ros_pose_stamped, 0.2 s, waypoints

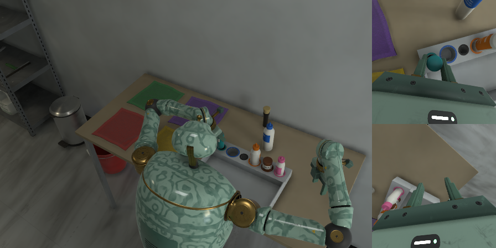R 419 -421 180, 0 0 -100, -67 -74 0, 52. L 495 78 128, 42 -21 -88, -46 -89 -1, 33. Base. Camera -519 -545 1379, 56 45 -70, 57 -82 -8
right_pose: {position: {x: 0.4190, y: -0.4209, z: 0.1797}, orientation: {x: 0.934, y: -0.358, z: 0.001, w: 0.001}}
right_gripper: {position: 0.0522}
left_pose: {position: {x: 0.4955, y: 0.0777, z: 0.1285}, orientation: {x: 0.942, y: -0.233, z: 0.236, w: 0.052}}
left_gripper: {position: 0.0328}
base: {forward: 0.0000, left: 0.0000, turn_left: 0.000}

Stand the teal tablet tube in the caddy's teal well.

right_pose: {position: {x: 0.4191, y: -0.4210, z: 0.1800}, orientation: {x: 0.934, y: -0.358, z: 0.004, w: -0.003}}
left_pose: {position: {x: 0.4951, y: 0.0776, z: 0.1249}, orientation: {x: 0.942, y: -0.234, z: 0.236, w: 0.052}}
left_gripper: {position: 0.0303}
base: {forward: 0.0003, left: -0.0003, turn_left: 0.000}
